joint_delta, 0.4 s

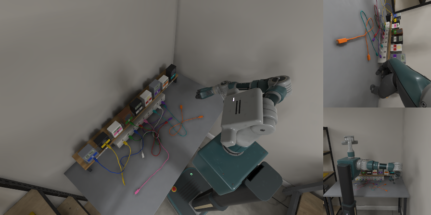R joints 78 84 -117 95 -12 21 25, 482 -383 108, 62 -10 -78, 17 99 1, 19, tips 15 23 124, 15 71 125, 6 44 74, -10 40 66, -21 39 60. Torso joints 814. Base. Camera 41 323 1119, 44 -33 -83, -60 -80 0

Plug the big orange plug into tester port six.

R493513503567515398512499t500501499i500500500m500500500r500500500l500500500 B500500500
